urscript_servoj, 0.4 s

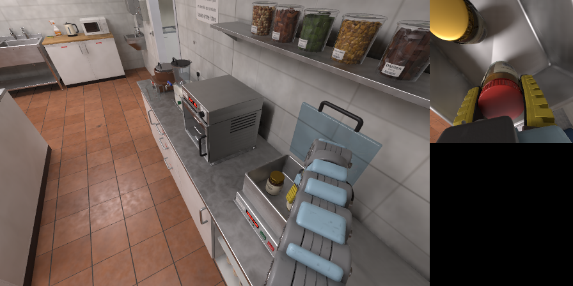R joints -16 31 -20 -1 3 -30 -39, 593 498 221, -1 0 -100, 100 10 -1, 66. Torso joints 440. Base. Camera 225 84 898, 5 75 -66, 100 -6 0
servoj([-0.2872, 0.5419, -0.3464, -0.0155, 0.0465, -0.5180, -0.6876])
rq_move(71)
set_torso([0.440])
set_base([0.000, 0.000, 0.0000])

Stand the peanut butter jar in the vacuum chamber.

servoj([-0.3183, 0.5234, -0.3258, -0.0250, 0.0052, -0.4869, -0.6982])
rq_move(0)
set_base([0.000, 0.000, 0.0001])
